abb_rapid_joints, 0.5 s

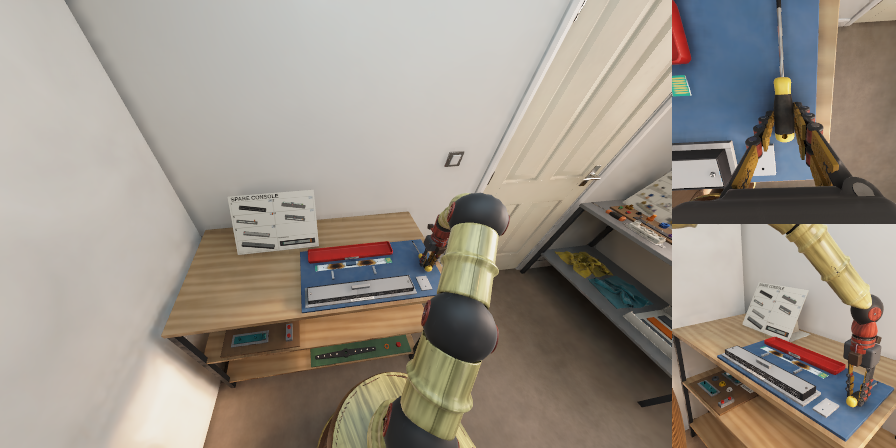R joints 47 40 18 77 3 41 146, 512 -501 42, 6 -2 -100, -26 -97 1, 31. Torso joints 252. Camera 54 155 901, 69 -28 -67, -38 -93 0
MoveAbsJ [46.9,39.9,18.3,77.5,2.8,40.8,145.8], vmax, fine, tool0;
g_MoveTo 31.3;
Set_torso [252.4];

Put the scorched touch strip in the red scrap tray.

MoveAbsJ [46.8,40.3,18.3,77.3,2.3,41.3,146.4], vmax, fine, tool0;
g_MoveTo 51.5;
